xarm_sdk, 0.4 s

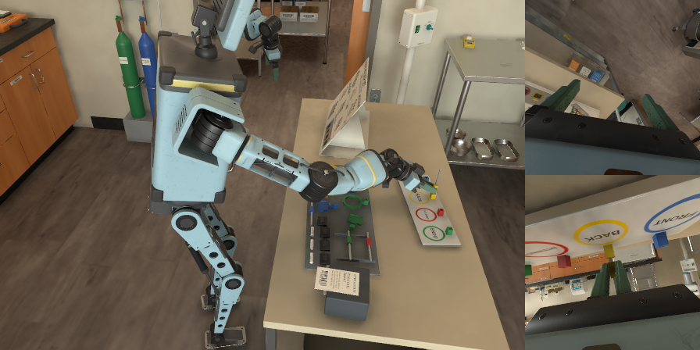R 754 -273 59, 83 -19 -53, 23 97 0, 12. L 336 401 246, 8 22 -97, -6 97 21, 110. Base. Camera -44 -1281 992, 16 78 -60, 98 -20 -1
right.set_servo_cartesian([753.7, -272.5, 58.9, -179.9, 58.1, 166.9])
right.set_gripper_position(91)
left.set_servo_cartesian([336.4, 401.3, 245.5, 167.6, 5.3, -177.7])
left.set_gripper_position(850)
base.move(0.0, 0.0, 0.0)

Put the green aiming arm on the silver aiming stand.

right.set_servo_cartesian([753.6, -272.7, 58.2, -179.8, 58.0, 167.0])
right.set_gripper_position(230)
base.move(-0.1, -0.1, 0.0)
